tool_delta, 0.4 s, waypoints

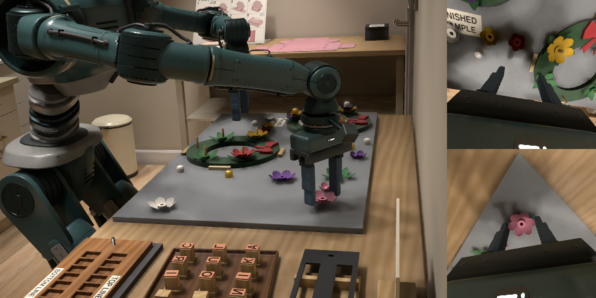R 152 415 1041, 0 100 0, -79 0 -61, 54. L 19 376 1546, 0 100 0, -30 0 -95, 68. Base. Camera 453, -2 29 96, 100 7 0

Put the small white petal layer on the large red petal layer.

R418478462500500485499 L530386511500500470496 B500500500
